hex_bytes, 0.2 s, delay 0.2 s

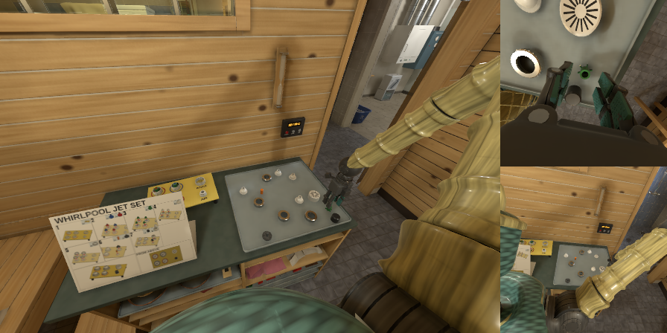R 414 676 530, -1 100 0, 96 1 28, 48. Base. Head -22 40. Camera 752, 0 64 77, 100 0 0

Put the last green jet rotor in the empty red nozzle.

80A80B88D800800800925800800800800800
